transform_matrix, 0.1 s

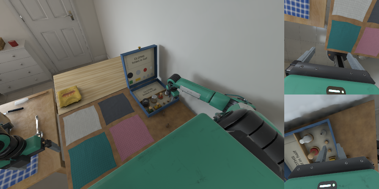R 491 -551 871, 0 -12 -99, -99 12 -1, 35. L 418 253 1076, 0 0 -100, 1 -100 0, 110. Base. Head -31 49. Camera 121 -42 1577, 56 -34 -75, -52 -85 0
right matrix: -0.116 -0.993 -0.002 0.491 -0.986 0.115 -0.119 -0.551 0.119 -0.012 -0.993 0.871; gripper: 0.035
left matrix: 1.000 0.005 0.005 0.418 0.005 -1.000 -0.002 0.253 0.005 0.002 -1.000 1.076; gripper: 0.110
base: 0.000 0.000 0.000
head: -0.548 0.848

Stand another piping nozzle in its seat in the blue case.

right matrix: -0.210 -0.978 -0.007 0.471 -0.975 0.210 -0.070 -0.513 0.070 -0.008 -0.998 0.869
left matrix: 1.000 0.005 0.005 0.419 0.005 -1.000 -0.003 0.253 0.005 0.003 -1.000 1.076
